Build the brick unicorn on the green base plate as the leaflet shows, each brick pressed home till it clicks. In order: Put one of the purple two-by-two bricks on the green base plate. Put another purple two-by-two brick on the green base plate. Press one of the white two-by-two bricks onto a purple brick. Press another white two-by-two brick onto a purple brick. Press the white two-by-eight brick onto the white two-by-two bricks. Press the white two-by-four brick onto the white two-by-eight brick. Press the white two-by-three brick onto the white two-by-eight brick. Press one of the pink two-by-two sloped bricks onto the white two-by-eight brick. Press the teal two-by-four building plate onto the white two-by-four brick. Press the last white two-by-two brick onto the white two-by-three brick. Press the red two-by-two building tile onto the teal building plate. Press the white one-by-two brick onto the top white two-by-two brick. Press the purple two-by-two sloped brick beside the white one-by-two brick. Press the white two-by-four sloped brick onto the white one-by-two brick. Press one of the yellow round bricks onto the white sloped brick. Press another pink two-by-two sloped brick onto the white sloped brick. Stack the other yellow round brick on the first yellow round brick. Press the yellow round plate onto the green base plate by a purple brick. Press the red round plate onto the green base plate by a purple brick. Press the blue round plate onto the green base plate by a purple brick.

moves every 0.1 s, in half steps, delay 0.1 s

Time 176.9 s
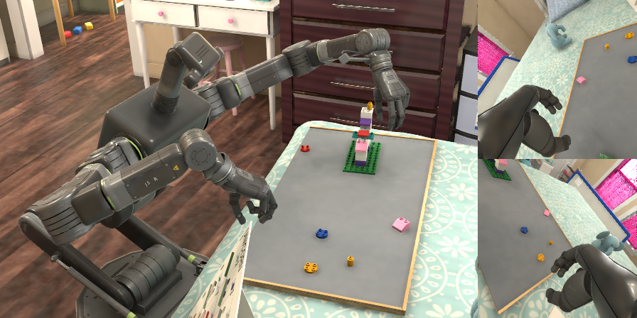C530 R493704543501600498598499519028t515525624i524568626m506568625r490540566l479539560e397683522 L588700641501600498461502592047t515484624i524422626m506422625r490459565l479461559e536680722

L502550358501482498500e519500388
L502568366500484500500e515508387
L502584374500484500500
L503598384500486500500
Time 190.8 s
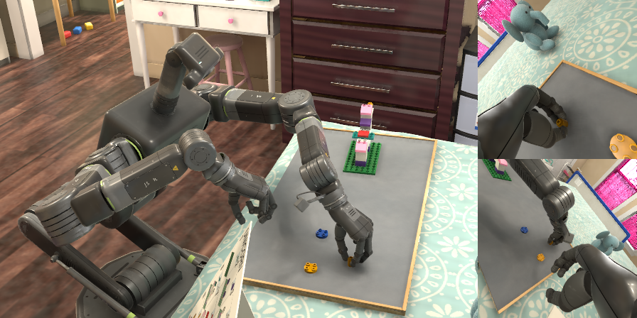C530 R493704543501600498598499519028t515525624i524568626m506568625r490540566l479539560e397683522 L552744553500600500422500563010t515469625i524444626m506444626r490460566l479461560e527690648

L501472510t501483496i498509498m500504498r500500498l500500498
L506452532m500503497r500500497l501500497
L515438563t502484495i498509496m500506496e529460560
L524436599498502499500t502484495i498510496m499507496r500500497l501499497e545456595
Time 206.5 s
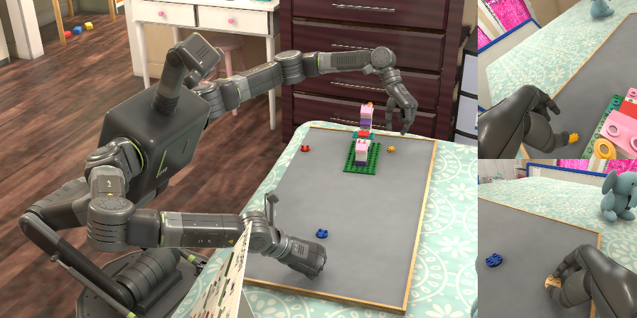C530 R527745549514587548596499474006t516531624i516560625m506545563r490542556l478541551e419689522 L606730689482596480433503574020t515478625i515429625m506457574r490460566l479461559e528695743

L492534505496502510500t500497500i500502500
L495530501t501493499i501505499m500500499r500500499l500500499
L495526501t500499500i500501500m500500501r500500501l500500501
L496518500t500496499i500504499m500500499r500500499l501500500
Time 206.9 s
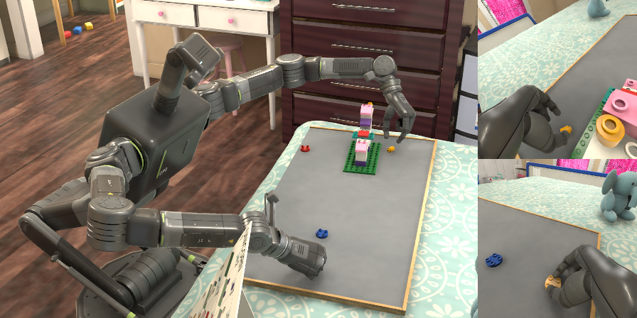C530 R527745549514587548596499474006t516531624i516560625m506545563r490542556l478541551e419689522 L604737690475594477433500575016t515475624i516433625m506457574r490459566l479461559e528698743

L497512501t499502501i499497501m500500501r500500501l500500501
L498506499
hold
hold
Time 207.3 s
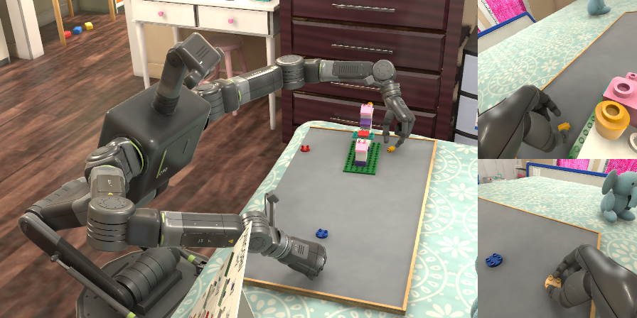C530 R527745549514587548596499474006t516531624i516560625m506545563r490542556l478541551e419689522 L604740690475594477433500574015t515475625i515432625m506457574r490460566l478461560e528699743

hold
L497510501500502500500
L497522501500504500500
L497528501
L498520499t500495500i500504500
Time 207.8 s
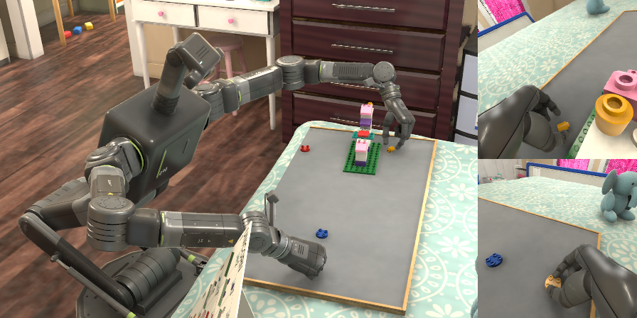C530 R527745549514587548596499474006t516531624i516560625m506545563r490542556l478541551e419689522 L604743690474594477434500575016t515475625i515431626m506457574r490460566l478461560e528700743

L497512501t500493500i500506500
Lt500493500i500506500
L497502501t500494500i500507500
Lt500493500i501506500
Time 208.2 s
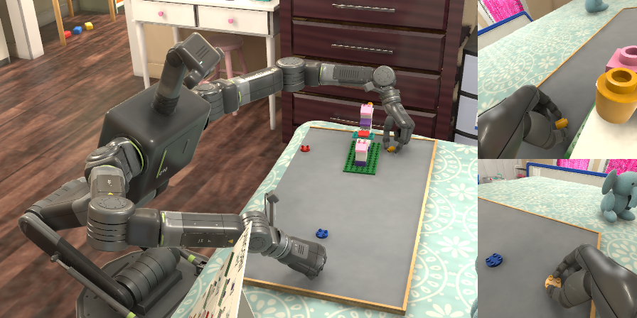C530 R527745549514587548596499474006t516531624i516560625m506545563r490542556l478541551e419689522 L604745690474594477435500576009t515471625i515436626m506457574r490460566l478461560e528701743

Lt500493499i501507499
Lt499496499i500504500
Lt500491497i501507498m500500499r500500499l501500499
Lt501486495i502512495m500500497r500500497l501500497
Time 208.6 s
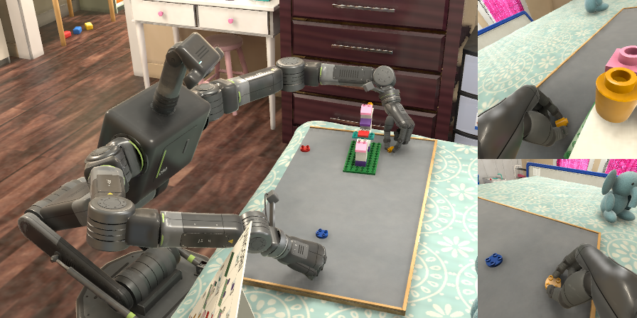C530 R527745549514587548596499474006t516531624i516560625m506545563r490542556l478541551e420689522 L604745690474594477435500576004t516468626i516441626m506457574r490460566l478461560e528701743

Lt501482494i503516494
Li502515494m500500497r500500497l501500497
Lt501483495m500500497r500500497l501500497
L498490499m500500497
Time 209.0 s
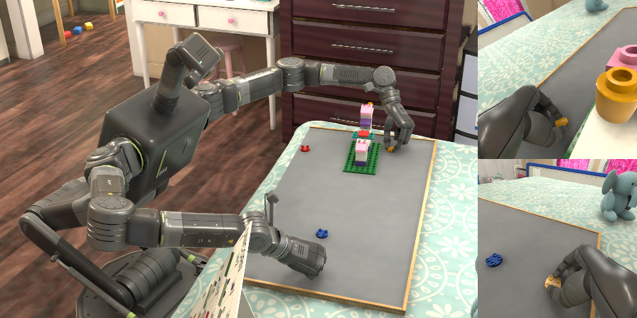C530 R527745549514587548596499474006t516531624i516560625m506545563r490542556l478541551e420689522 L604746690474594477435500576003t516467625i516442626m506457571r490460563l479461557e529701743

L497474501m500500497r500500497l500500498
L494456513500502500500t500486496i502512496m500500497r500500497l500500498
R496506502 L487444537500506500500t500490497i501508497m500500497l500500498
L477452568500514500500t500492498i501507498m500500497r499499498l500499498e489482514
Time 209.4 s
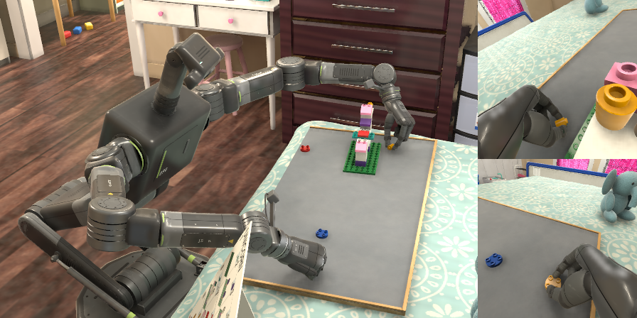C530 R527745549514587548596500474006t516531624i516560625m506545563r490542556l478541551e419689522 L604742691474594478435500576003t515467625i516442626m506456568r491460560l479461554e528700743

L464466597500524500500t501492498m500499498l500499499
L443482613500532500500r499498499l500499500
L421492606500536500500t501491497i501509497l500499500
L398496586502540501500t501490497i502510497m500500499
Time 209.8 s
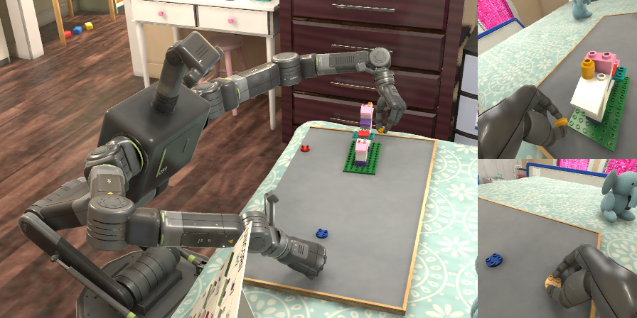C530 R527745549514587548596499474006t516531624i516560625m506545563r490542556l478541551e419689522 L598735707472594481445500584004t515467625i516441626m506456565r490459558l479460552e524698748

L379496555502542501500t501488496i502511496r500499499l500499499
L369498523502540501500t501487496i502513495
L365502495499536502500t502486496i502514495m500500499r500499499
L380512478499530502500t502484495i503515495
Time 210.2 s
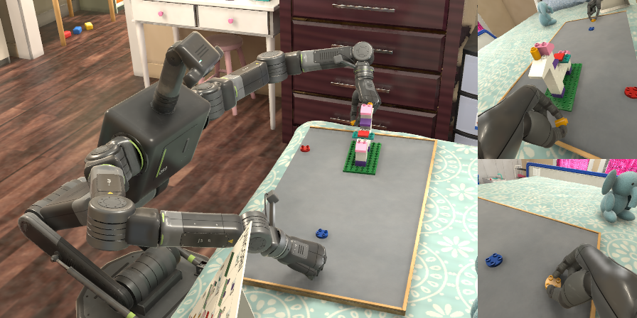C530 R527745549514587548596499474006t516531624i516560625m506545563r490542556l478541551e419689522 L576735719468594490468500595003t515467625i516442626m506455564r490457557l478458552e512700760

R499506502501500503500 L405528472499522502500
L438538479501514503500r500500499e471508520
L468538487e488508509
L488532493e498506503
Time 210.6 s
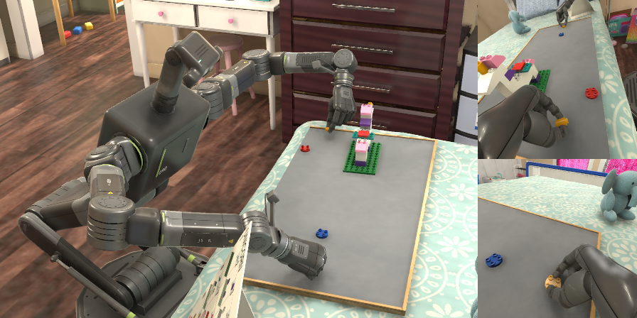C530 R527745549513587548596500473006t516531624i516560625m506545563r490542556l478541551e420689522 L558740716467594495484500599003t515466625i517442626m506455563r490457556l478458551e501701768

R496506502500500500500 L495522497t502489497i500511496m500499499e502502501
L497514498t501493498i499508497e500502500
L498508499t502493498m500500501r500500501
Lt501496499i501504499m500501501
